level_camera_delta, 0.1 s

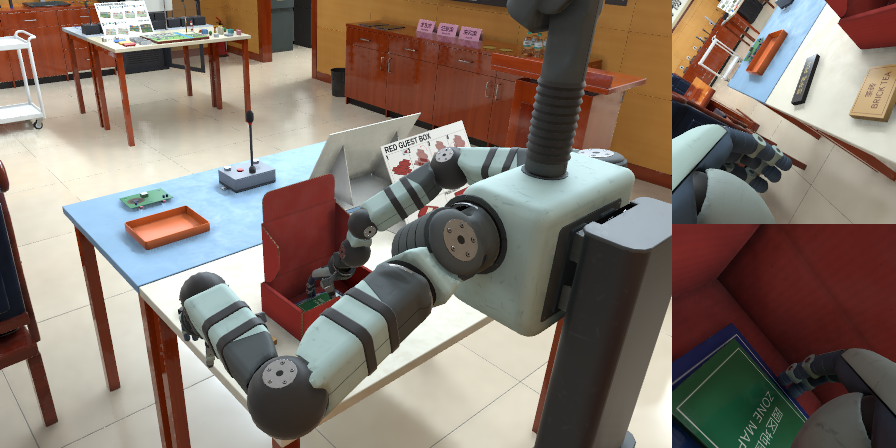R -15 825 1210, 0 100 -1, -64 1 76, 75, tips 13 -4 104, 20 83 105, 6 83 105, -9 34 54. L -223 681 844, -5 100 8, 42 10 -90, 60, tips 12 -3 105, 17 -75 106, 3 -75 105, -11 -76 102. Base. Camera 1629, 1 45 89, 100 -2 0

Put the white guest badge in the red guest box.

R500500500500500500504t500498500i500502500m499502500r500500501 L500500500500500500501t500500500i500501500m500501501r500500500 B500500500
